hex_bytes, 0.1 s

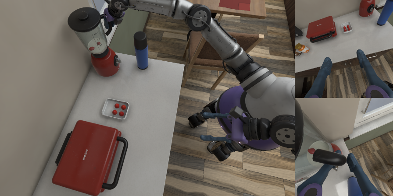R -216 532 644, -48 82 30, 75 20 63, 17. L 200 517 98, -72 67 18, 26 1 97, 70. Camera 1725, -3 92 38, 100 3 0

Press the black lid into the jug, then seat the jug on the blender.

7E480E828800800800FFF8008008008008008004D2
